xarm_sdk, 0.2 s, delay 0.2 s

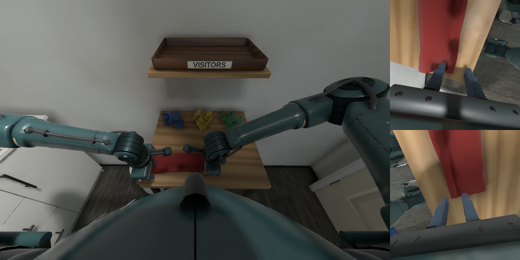R 352 -56 52, 21 0 -98, 98 -1 21, 29. L 333 167 53, 16 -1 -99, -99 -1 -16, 40. Base. Head 0 48. Camera 108 0 537, 67 0 -74, 0 -100 0
right.set_servo_cartesian([352.2, -56.0, 52.0, 167.9, -0.3, 89.4])
right.set_gripper_position(220)
left.set_servo_cartesian([332.6, 167.1, 53.3, -171.1, -0.7, -89.7])
left.set_gripper_position(307)
base.move(0.0, 0.0, 0.0)
head.move(0.1, 48.0)

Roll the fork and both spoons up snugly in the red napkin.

right.set_servo_cartesian([354.8, -106.3, 68.9, 167.0, -1.9, 82.1])
right.set_gripper_position(259)
left.set_servo_cartesian([360.5, 133.8, 66.1, -174.7, -0.6, -87.9])
left.set_gripper_position(467)
base.move(-0.2, -0.2, 0.0)
head.move(0.2, 47.9)
